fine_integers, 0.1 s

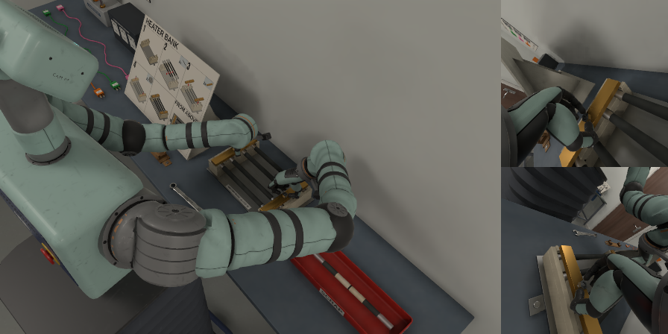R 453 -138 60, 0 0 -100, -43 90 1, 11, tips 14 23 90, 14 56 91, 6 37 62. L 482 87 60, 0 0 -100, -42 -91 0, 10, tips 14 -24 90, 14 -55 92, 6 -36 62. Base. Camera -108 -540 1011, 46 44 -77, 68 -74 -1
45279,-13756,5952,6923,-30607,-82,1063,1449,2314,9036,1440,5583,9132,551,3691,6196,48247,8690,6030,-30673,6699,-29,957,1430,-2360,9008,1447,-5529,9178,560,-3624,6227,0,0,0

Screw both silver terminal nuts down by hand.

45290,-13783,5937,6888,-30602,-44,690,1450,2714,9036,1440,5083,9132,550,3721,6143,48253,8683,6014,-30657,6693,-22,546,1430,-2860,9008,1447,-5029,9178,560,-3631,6263,3,12,2
